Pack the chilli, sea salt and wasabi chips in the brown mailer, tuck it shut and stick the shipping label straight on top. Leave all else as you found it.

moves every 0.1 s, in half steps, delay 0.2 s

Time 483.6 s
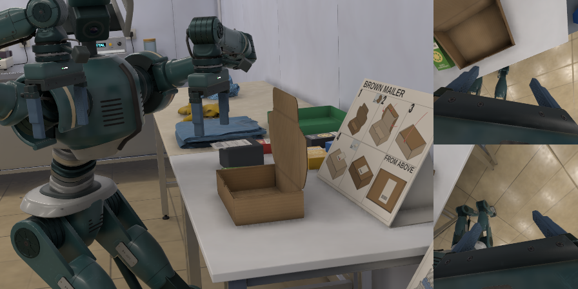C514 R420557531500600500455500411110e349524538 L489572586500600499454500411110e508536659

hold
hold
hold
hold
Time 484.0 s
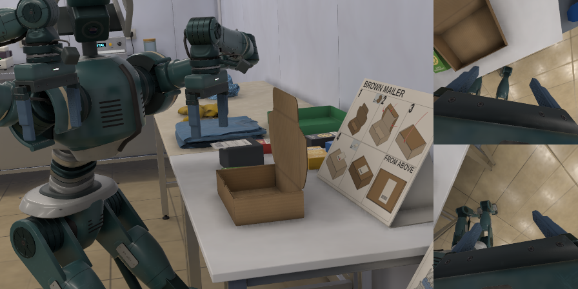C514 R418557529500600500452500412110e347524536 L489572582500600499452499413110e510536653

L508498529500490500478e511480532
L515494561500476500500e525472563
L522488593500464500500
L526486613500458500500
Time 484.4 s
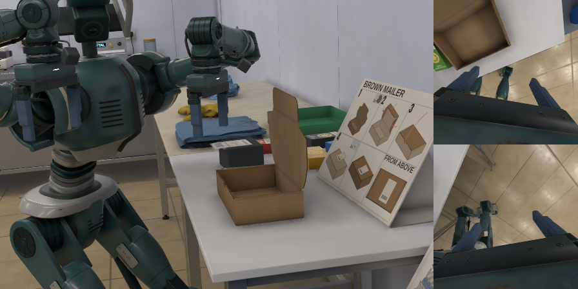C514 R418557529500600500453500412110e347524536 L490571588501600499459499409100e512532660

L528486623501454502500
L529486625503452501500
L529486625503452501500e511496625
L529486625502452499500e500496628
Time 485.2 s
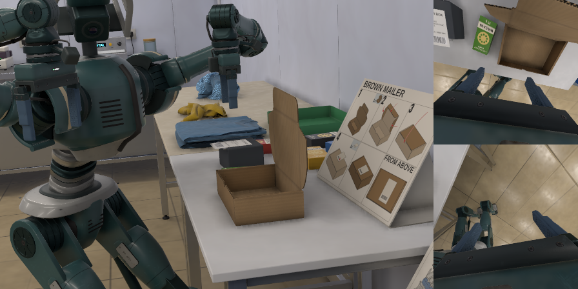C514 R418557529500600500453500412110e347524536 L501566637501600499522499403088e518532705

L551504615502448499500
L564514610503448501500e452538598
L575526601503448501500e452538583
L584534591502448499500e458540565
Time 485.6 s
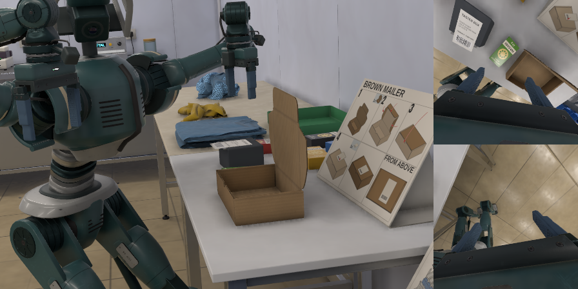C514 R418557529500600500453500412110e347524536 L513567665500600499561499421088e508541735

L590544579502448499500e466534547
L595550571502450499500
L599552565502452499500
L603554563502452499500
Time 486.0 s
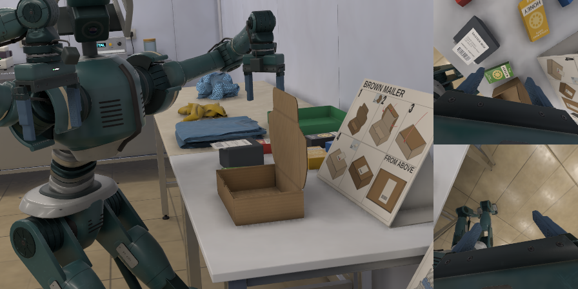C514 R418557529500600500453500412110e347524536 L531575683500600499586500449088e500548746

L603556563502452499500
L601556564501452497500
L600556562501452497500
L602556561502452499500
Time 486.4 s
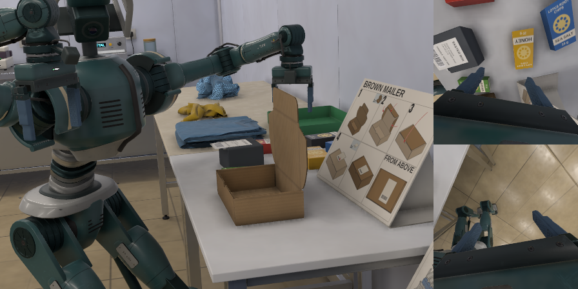C514 R418557529500600500453500412110e347524536 L552587697499600499598500482088e500551747

L603556563502452499500
L603556563501452497500e532502463
L597554561501454497500e540500451
L591548557503456497500e546508439
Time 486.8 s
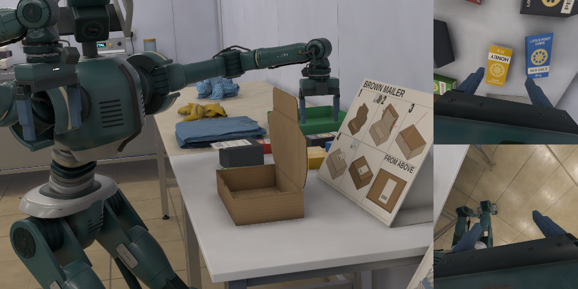C514 R418557529500600500453500412110e347524536 L571597708499600499599501514088e504553743

L576540546504466498500
L555530533502476499500
L531516517501486497500
hold
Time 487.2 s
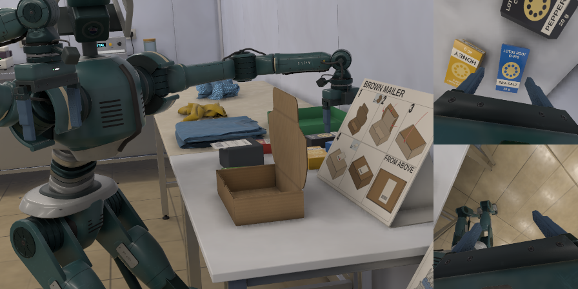C514 R418557529500600500453500412110e347524536 L589607720499600499590501543088e515554728

hold
hold
L505518491500500500494
L507536486500498500500
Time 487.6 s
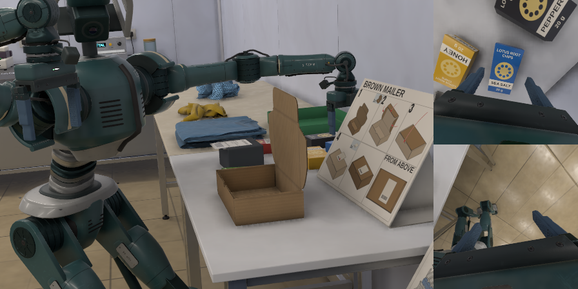C514 R418557529500600500453500412110e347524536 L590608721500600500589500545088e515555727

L505542487
L503538492
L500536496
L500532500
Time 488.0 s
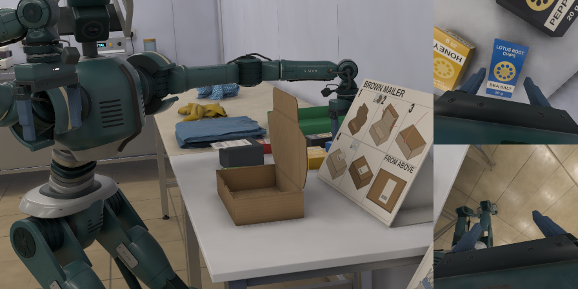C514 R418557529500600500453500412110e347524536 L591616718500600500589500546082e516558724

L500520500
hold
L500500500
L501500502500500500479
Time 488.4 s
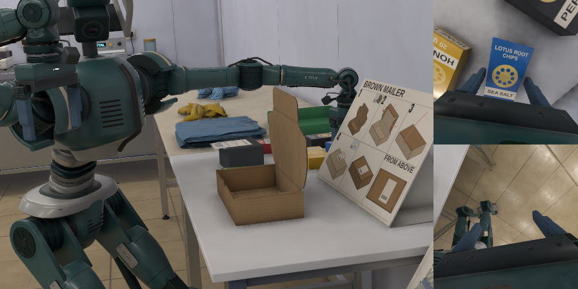C514 R418557529500600500453500412110e347524536 L592621718500600500589500546082e517560723

hold
hold
hold
hold
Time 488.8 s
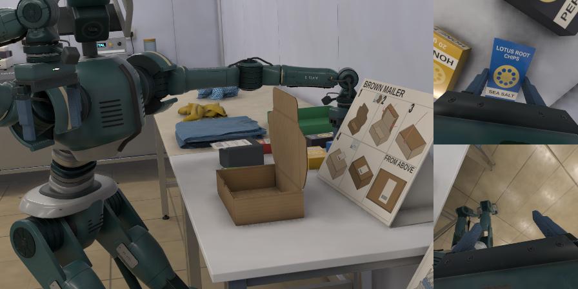C514 R418557529500600500453500412110e347524536 L592620718500600500589500546066e517560723

hold
L499496498
L499472498
L500444500
L501416502
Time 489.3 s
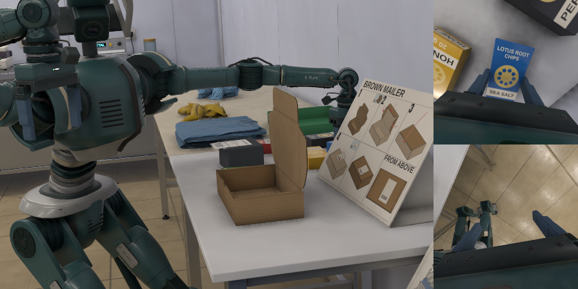C514 R418557529500600500453500412110e347524536 L592620718500600500589500546064e517560723

L501400502
L502394499
L502398499
L501416497
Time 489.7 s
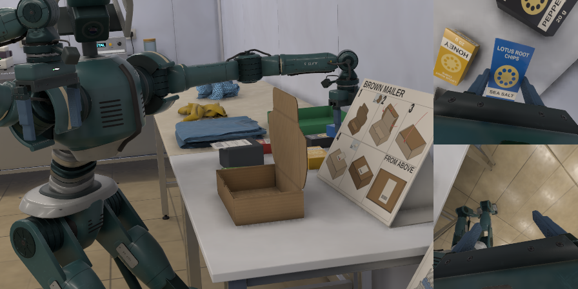C514 R418557529500600500453500412110e347524536 L592601718500600500589500546064e517551723

L500438500
L500468500
L500490500
hold
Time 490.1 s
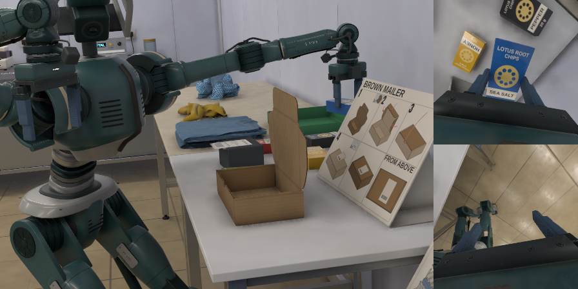C514 R418557529500600500453500412110e347524536 L592584718500600499589500546064e518545718

L500500500
B500500501
B498499508
B495496521
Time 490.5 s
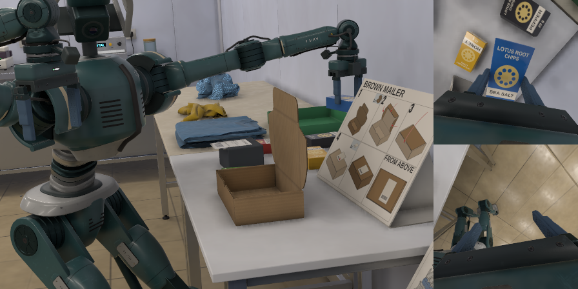C514 R418557529500600500453500412110e347524536 L591584718500600500589500546064e518544718

B492492536
B490488549
B488486559
B486485567
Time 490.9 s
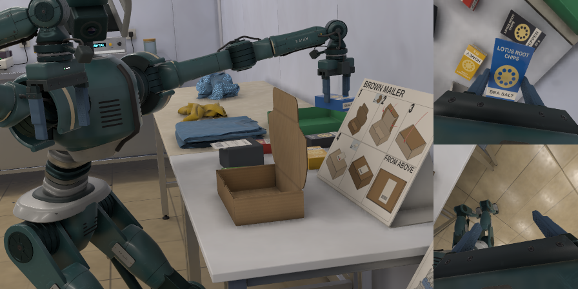C514 R425557529500600500461500408110e354524530 L580584735500600500584500554064e506544727

B485484571
B485483573
B485484570
B487485564
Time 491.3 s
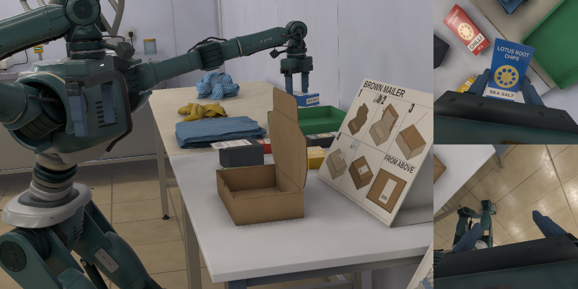C514 R441557532500600500481500402110e371524518 L549584765500600499571500570064e479544743

B489487555
B491490544
B493494531
B497497516
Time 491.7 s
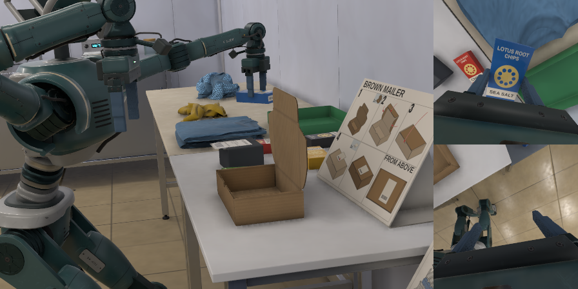C514 R453557537500600500498500400110e386524511 L520584785500600499558500581064e455544751

hold
hold
hold
hold
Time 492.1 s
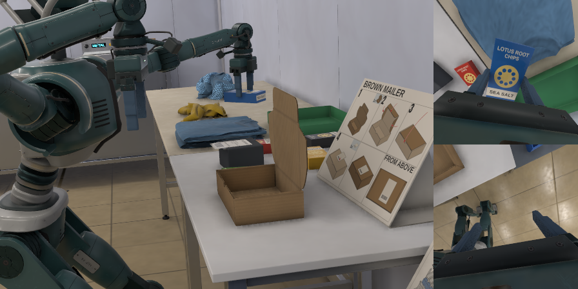C514 R455557538500600500501500400110e389524510 L515584788500600499556500583064e451544752

hold
L500500496500502500500
L495502472500512500500
L489506444501524502500
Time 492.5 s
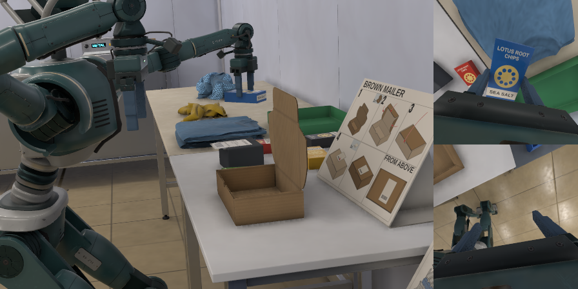C514 R455557538500600500501500400110e389524510 L515584787500600500556500583064e451545752

L484508416501534502500
L482510395499542503500
L479512383498548505500
L479514377498552505500
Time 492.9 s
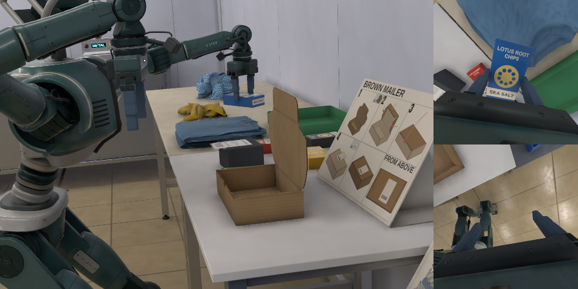C514 R455557538500600500501500400110e389524510 L513586774499600501571500570064e443547758

L480514374500552504500
L479512372500552504500
L479512372498552505500
L479514372498554505500e522496486
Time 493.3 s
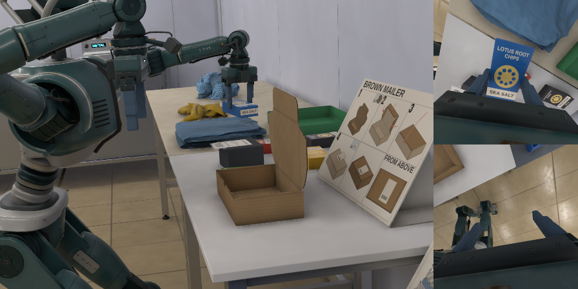C514 R455557538500600500501500400110e389524510 L508589744497600503594502535064e439549761

L480512374497554503500e534490477
L480512374499552503500
L480512374500552504500
L481512373500552504500
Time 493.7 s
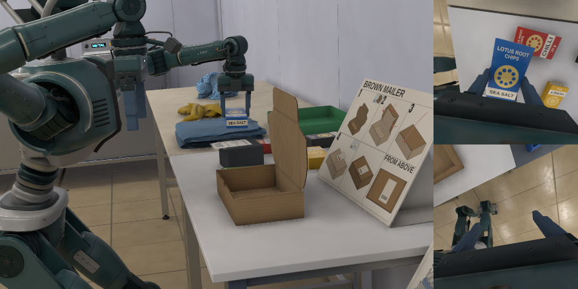C514 R455557538500600500501500400110e389524510 L504591717495600505600505496064e445548757

L484512374500552504500
L486512374500554504500
L490512374498554505500e561494429
L497510375497552503500
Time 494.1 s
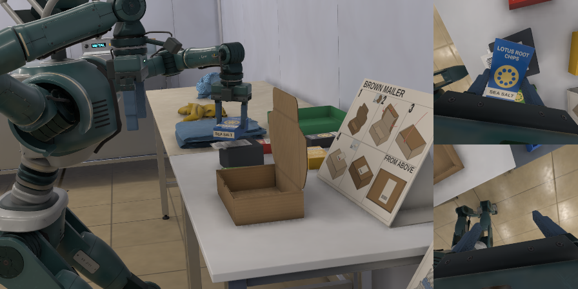C514 R455557538500600500501500400110e389524510 L501594690495600508590508458064e458548745

L505508377499552503500
L510508374501552502500
L518506373500552504500
L523506375500552504500
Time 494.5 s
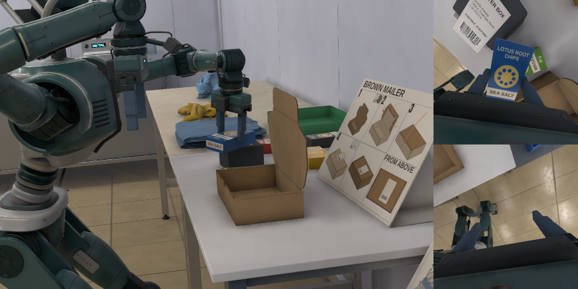C514 R455557538500600500501500400110e389524510 L501596663495599510567510426064e471547725

L527506378499552503500
L530504381499550503500
L527502400498542501500
L520502424500532500500
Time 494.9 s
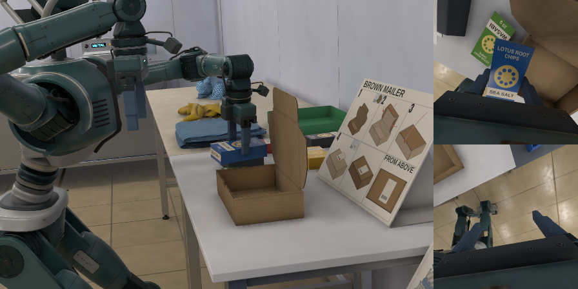C514 R455557538500600500501500400110e389524510 L506597639496599512538512408064e477548705

L513502458500518500500
hold
hold
L502498504499500498500
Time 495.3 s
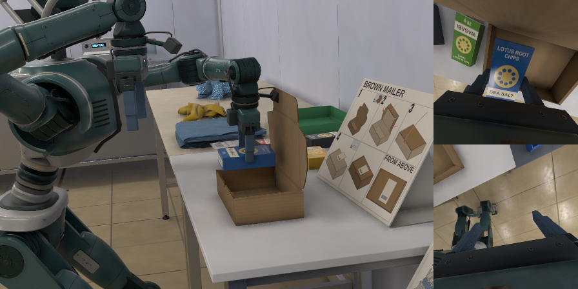C514 R455557538500600500501500400110e389524510 L509598625497599513518513403064e477548686

hold
L502500499
L510514504500502500500
L521532509
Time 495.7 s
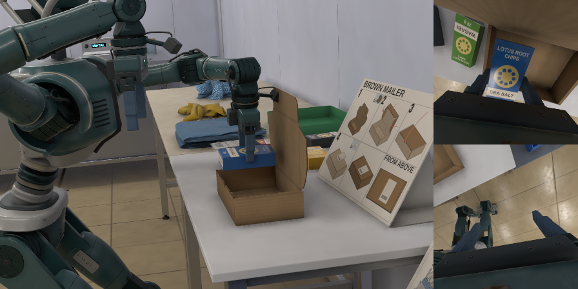C514 R455557538500600500501500400110e389524510 L510598626498599512518513403064e477548686

L519550509500502500500
L511560506
L505558507
L502550510
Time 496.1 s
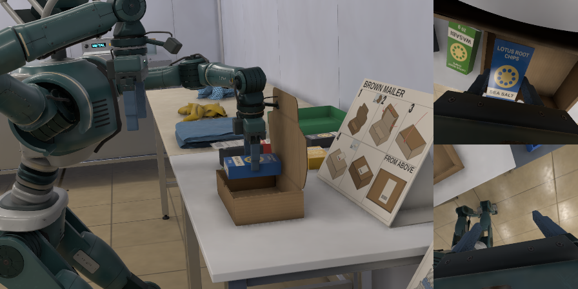C514 R455557538500600500501500400110e389524510 L513606627498599512517513402064e478551686

L500542511
L498534512498500501508
L498522510
L500508504500500500500
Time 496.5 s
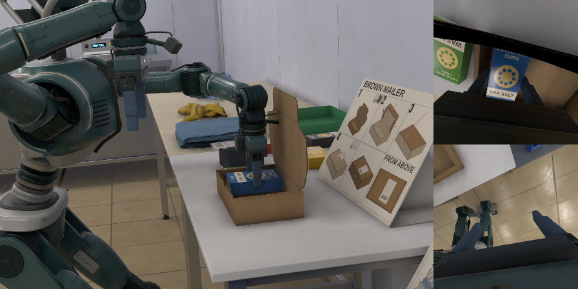C514 R455557538500600500501500400110e389524510 L513617629498599512517512402069e478558688

hold
hold
hold
L500468500
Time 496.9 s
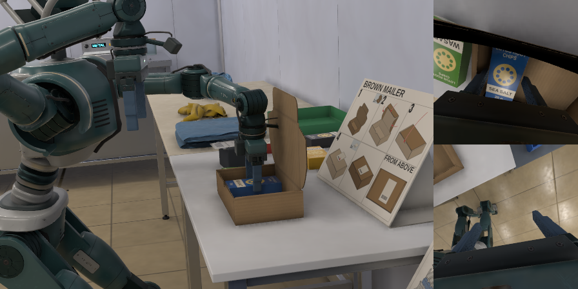C514 R455557538500600500501500400110e389524510 L513618630498599512517512402072e478559689

L499436503
L497410519
L490406539
L483426572
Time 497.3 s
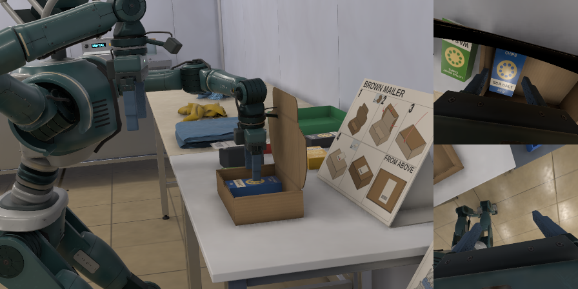C514 R455557538500600500501500400110e389524510 L513606631498599512517512402072e478553691

L475456600
L470470615
L469472617
L468474615e463482607
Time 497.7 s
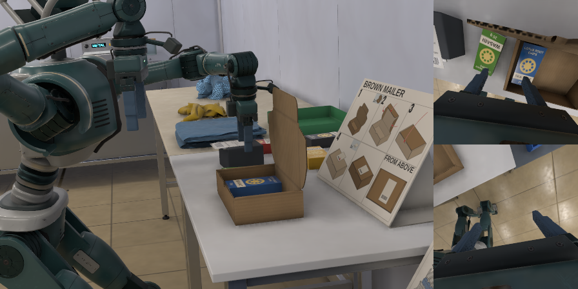C514 R455557538500600500501500400110e389524510 L509595647498599512517512402072e477547705

L470476610e454468597
L477480590e456472577
L483486563e468488553
L491494534e483496527
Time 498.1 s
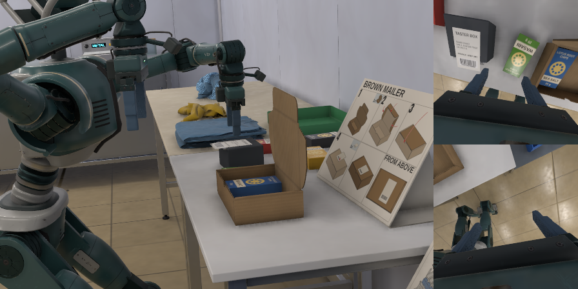C514 R455557538500600500501500400110e389524510 L502589671499599512517512402072e469543729

hold
hold
hold
hold
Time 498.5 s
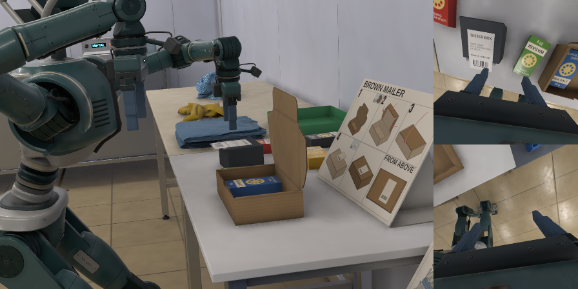C514 R455557538500600500501500400110e389524510 L501588677498599512517512402072e464541736

hold
R502502499
R504506498504502498500
R506512498506504500500
R510518498510506498500e508528488
R516524497512508497500e512540482
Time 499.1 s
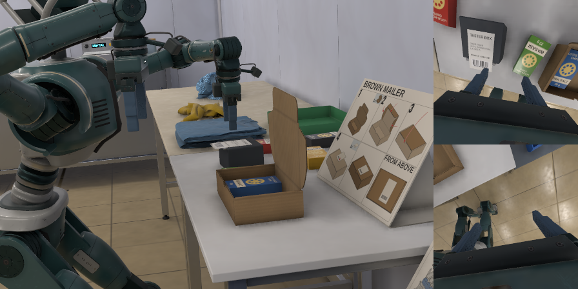C514 R456558538501600502500502400110e389526509 L501588677498599512517512402072e464541736

R521530498516510497500e516548480 L500500500
R525536503519510499500e520554481
R532542508519508499500e526562480
R537548515522508500500e533568482
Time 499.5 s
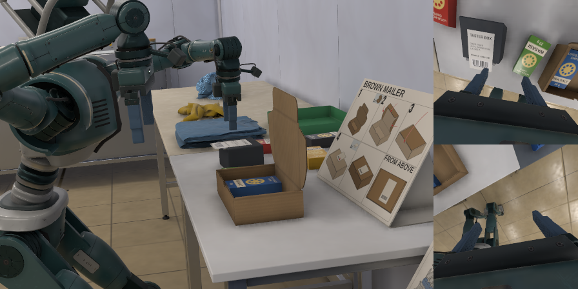C514 R459563537502599512494512401110e393536505 L501588677498599512517512402072e464541736

R541552526524508501500e541572485
R548554536522508501500e552572489
R553554549521506504500e564576497
R557552563521502504500e575574503
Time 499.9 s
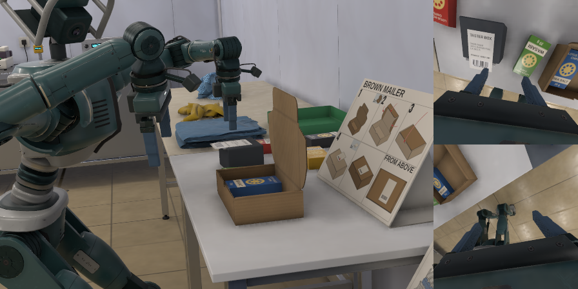C514 R468574542503596528488528405110e402551502 L501588677498599512517512402072e464541736

R558550575520500507500e583564513
R555542590516498508500e589554521
R553536601510496509500e597546531
R549530612508494508500e602538542
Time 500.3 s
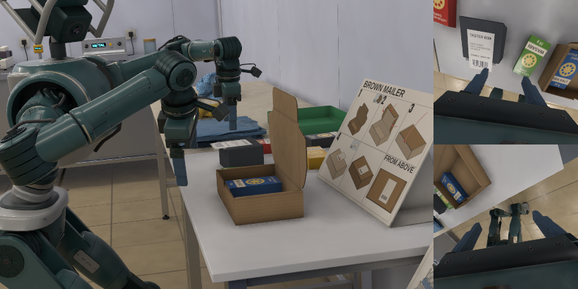C514 R480585556499591542485542410110e420565505 L501588677498599512517512402072e464541736

R543522618503492507500e603524550
R534516622497490508500e602510557
R526512624492490508500e598496563
R518508620489490505500e592484570
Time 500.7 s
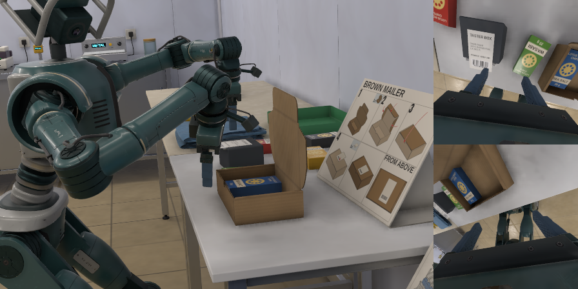C514 R490590581491589545487544411110e442571516 L501588677498599512517512402072e464541736

R511506613483492501500e586474575
R505506604480492498500e575468575
R500506593479492496500e563462573
R498506583477494492500e555452574
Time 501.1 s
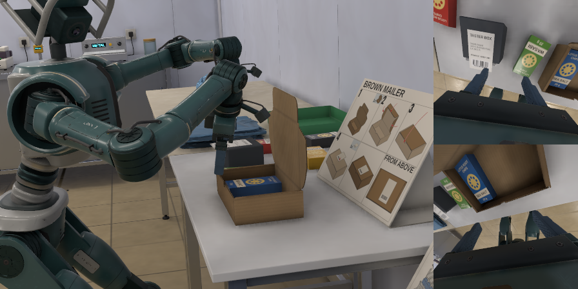C514 R493592606485593534493533406110e461566532 L501588677498599512517512402072e464541736

R498506572476494490500e545454570
R497506560478496490500e534456566 Le500500500
R497506549480498489500e527458558
R497506540482498488500e519466551
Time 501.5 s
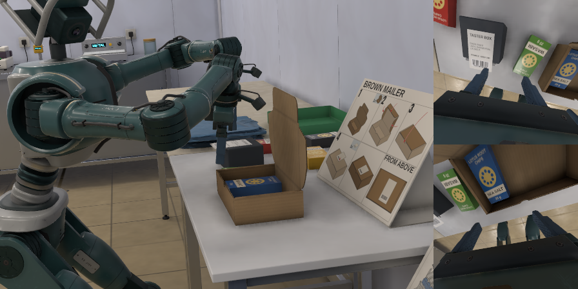C514 R492593622489598519498519402110e470558544 L501588677498599512517512402072e464541736

R498504531485498489500e513470542
R499506522488498492500e509472537
R500502515491500493500
R499502509494500496500
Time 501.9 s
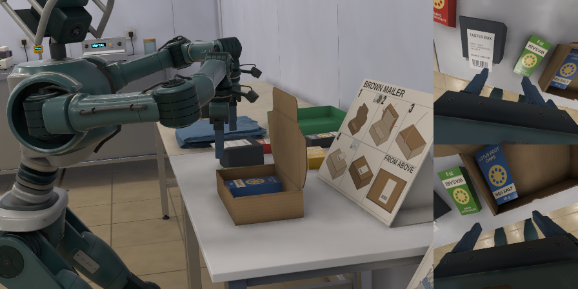C514 R491595631497600505501505400110e474551556 L501588677498599512517512402072e464541736

hold
hold
R502502504500500500478 L500500504
R508510525 L500500522
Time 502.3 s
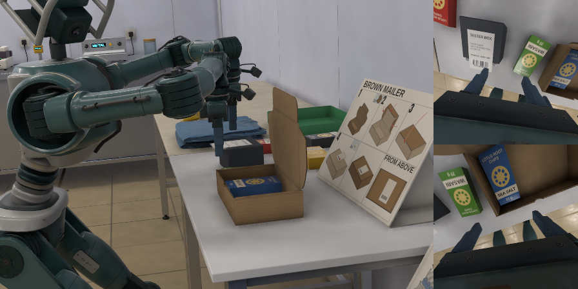C514 R491595633500600500501500400110e475548560 L501588677498599512517512402072e464541736

R518518549 L500500546
R528528573 L501500569
R535536587501500497500 L501500584
R537540593 L500500589
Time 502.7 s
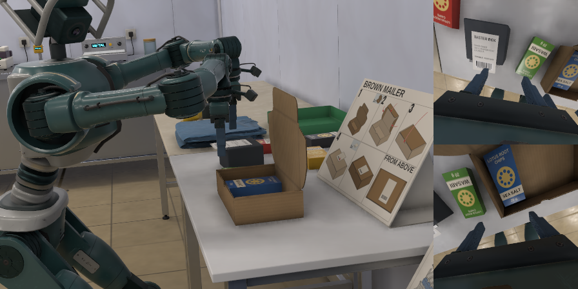C514 R493597638500600500501500400091e477548565 L501588682498599512517512402072e462542739

R536538591 L499500585
R529530575 L499500570
R521520554 L499500550
R512510528 L500500526
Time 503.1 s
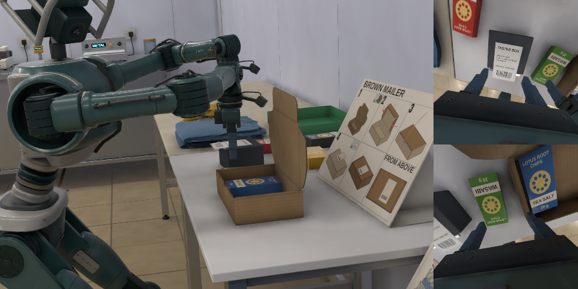C514 R501606660500600500501500400088e478553590 L501588703498599512517512402072e451545752

R504504509
hold
hold
R503520497500500500494 L511510521498500501516
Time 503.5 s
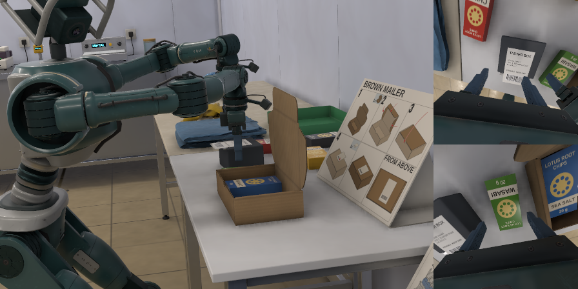C514 R504608665500600500501500400088e477554594 L501588707498599512517512402072e449545754

R505538496500502500500 L525522544496502500500
R505544496 L537536567494504500500e481512517
R503538497 L543540582493506499500
R501536497 L548542588492506497500
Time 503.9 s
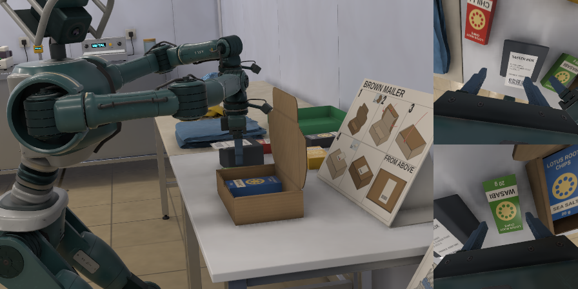C514 R504613665500600500500500400082e477557594 L504591714498599510516510402088e446547756

R500532500500500500479 L549544590493506499500
R500520500 L548544588493506499500
L546542583493506499500
L537534567493504499500
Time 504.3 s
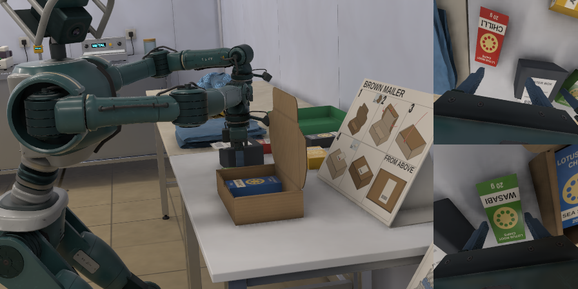C514 R504620664500600500500500400073e477560594 L513599731499600505512505401088e444550758

R496498500 L526524547
R478482500 L515512524499502498500
R460460502
R448430500
